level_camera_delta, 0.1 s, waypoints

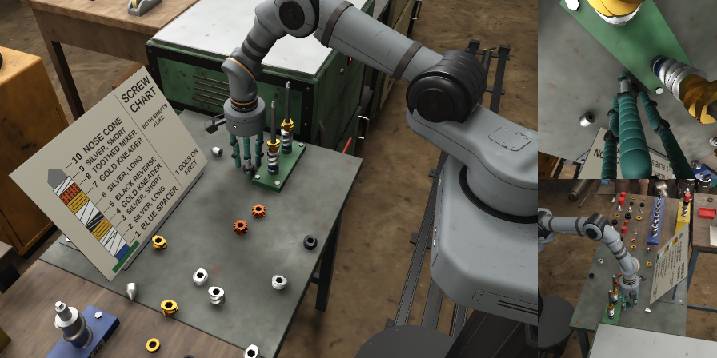R -61 826 888, 1 100 -1, 89 -1 -45, 47. Base. Camera 841, 0 70 71, 100 1 0

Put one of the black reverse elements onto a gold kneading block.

R500499501500500500500 B500500500
